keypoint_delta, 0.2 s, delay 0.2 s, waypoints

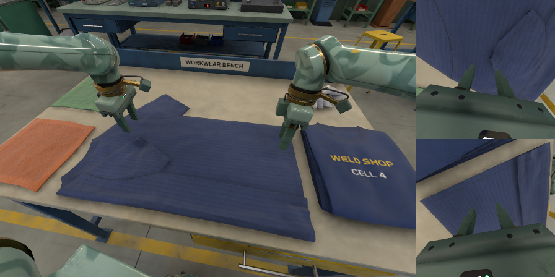R 213 357 311, -6 98 -17, -30 -18 -93, 45. L -246 363 387, -1 100 5, -16 5 -99, 45. Base. Head 19 49. Camera 1271, 0 75 66, 100 0 0

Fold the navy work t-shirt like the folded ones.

R500501501 L505501471499499499499500499 B517524486 E501499
